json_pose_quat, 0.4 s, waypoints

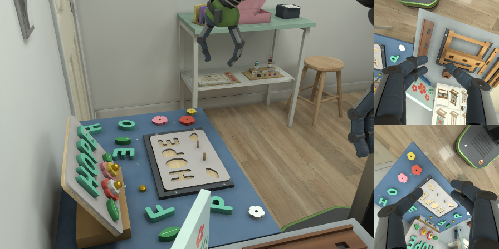R 447 -291 983, 0 0 -100, -69 72 0, 50, tips 0 -34 145, 12 33 147, -12 33 147. L 495 246 1017, 0 0 -100, -1 100 0, 33, tips 0 25 146, 12 -24 147, -12 -24 147. Base. Camera 883 463 1268, -35 -79 -50, -91 41 0
{"right": {"position": [0.447, -0.291, 0.983], "rotation": [0.002, -0.373, 0.928, -0.001], "gripper": 0.050, "thumb": [0.000, -0.034, 0.145], "index": [0.012, 0.033, 0.147], "middle": [-0.012, 0.033, 0.147]}, "left": {"position": [0.495, 0.246, 1.017], "rotation": [0.001, -0.005, 1.000, -0.002], "gripper": 0.033, "thumb": [0.000, 0.025, 0.146], "index": [0.012, -0.024, 0.147], "middle": [-0.012, -0.024, 0.147]}, "base": [0.000, 0.000, 0.000]}

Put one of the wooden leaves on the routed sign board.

{"right": {"position": [0.445, -0.289, 0.984], "gripper": 0.051, "index": [0.012, 0.034, 0.147], "middle": [-0.012, 0.034, 0.147]}, "left": {"position": [0.493, 0.247, 1.018], "thumb": [0.000, 0.026, 0.146], "index": [0.012, -0.025, 0.147], "middle": [-0.012, -0.025, 0.147]}, "base": [0.031, -0.036, 0.000]}
